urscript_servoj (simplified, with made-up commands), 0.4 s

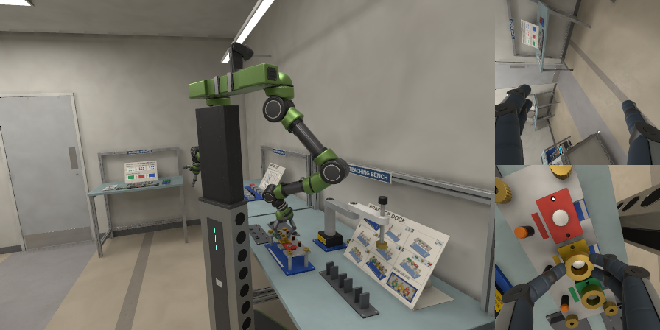R joints -101 -49 122 -20 -104 -34, 109 -203 944, -4 4 -100, -70 71 6, 31, tips 0 -23 144, 12 25 146, -12 25 146. L joints 88 -12 135 0 -108 0, 93 630 1173, 3 82 -58, -2 -58 -82, 126, tips 0 75 145, 12 -74 147, -12 -74 147. Torso joints 839. Base. Camera -887 -970 1522, 69 70 -16, 70 -71 -6
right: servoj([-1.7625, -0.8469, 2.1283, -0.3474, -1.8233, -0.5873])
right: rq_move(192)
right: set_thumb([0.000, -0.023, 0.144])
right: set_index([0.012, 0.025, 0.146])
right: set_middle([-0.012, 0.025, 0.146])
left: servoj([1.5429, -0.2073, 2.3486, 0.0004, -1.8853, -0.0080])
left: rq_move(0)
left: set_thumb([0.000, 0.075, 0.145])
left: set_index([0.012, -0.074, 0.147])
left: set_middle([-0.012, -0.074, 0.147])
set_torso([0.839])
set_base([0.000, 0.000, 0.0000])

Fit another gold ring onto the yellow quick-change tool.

right: servoj([-1.7672, -0.8370, 2.1100, -0.3448, -1.8257, -0.5834])
right: rq_move(222)
right: set_thumb([0.000, 0.005, 0.131])
right: set_index([0.012, -0.003, 0.135])
right: set_middle([-0.012, -0.002, 0.135])
